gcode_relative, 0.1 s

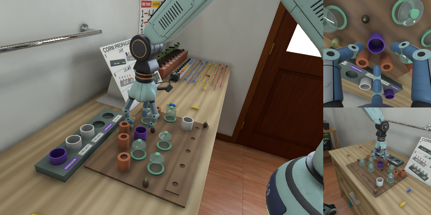R 512 -79 96, -1 0 -100, -20 98 0, 57, tips 0 -37 146, 31 18 146, -32 18 147. Base. Camera 279 454 481, 26 -83 -49, -93 -35 11

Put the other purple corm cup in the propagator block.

G91 G1 X0.8 Y0.4 Z-6.0 A0.0 B0.0 C0.0 S57.0
